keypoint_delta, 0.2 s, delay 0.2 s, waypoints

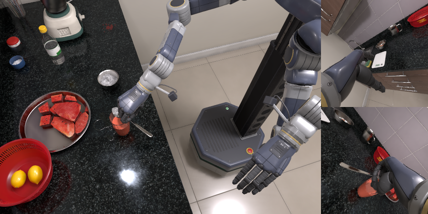R -127 798 439, -27 95 -13, -68 -29 -68, 0, tips 17 39 106, 20 50 107, 6 43 67, -10 41 60, -22 40 55. L 243 689 211, -28 94 -21, 69 34 63, 96, tips 15 12 123, 21 -106 124, 4 -106 125, -13 -107 122, -28 -104 102. Camera 954, -1 85 53, 100 1 0

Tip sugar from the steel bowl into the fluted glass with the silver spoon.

R505503491502502501496499495t501505497i500496497m500500500r500500500l501500500 L500500501500500499499499501
